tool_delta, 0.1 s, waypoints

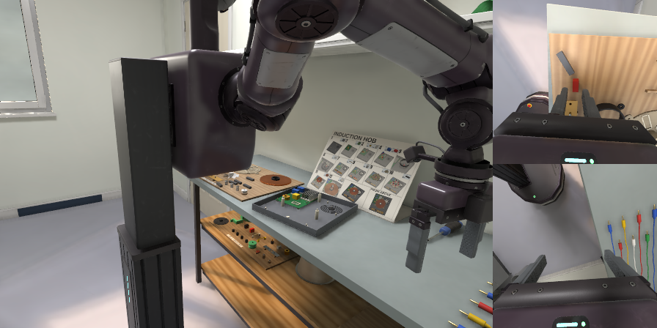R 315 252 392, 0 100 0, 94 0 34, 110. L -254 409 1487, 0 100 0, 82 0 57, 27. Base. Camera 466, 1 27 96, 100 -2 0

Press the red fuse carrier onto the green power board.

R499500500499501500500 L502500500500500499500 B500500500
